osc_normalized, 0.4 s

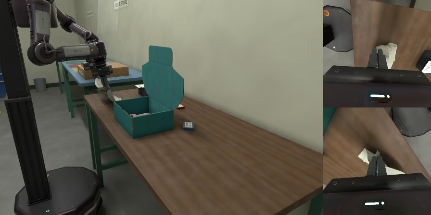R 340 -118 140, 15 0 -99, -78 61 -11, 3. L 340 139 139, 15 0 -99, 99 4 15, 3. Base. Camera 22 -1385 446, 45 83 -33, 88 -48 0

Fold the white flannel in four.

[0.182, 0.013, 0.259, -0.012, -0.128, 0.043, 1.00, 0.186, -0.012, 0.261, -0.013, -0.113, 0.024, 0.99, 0.000, 0.000, 0.000]
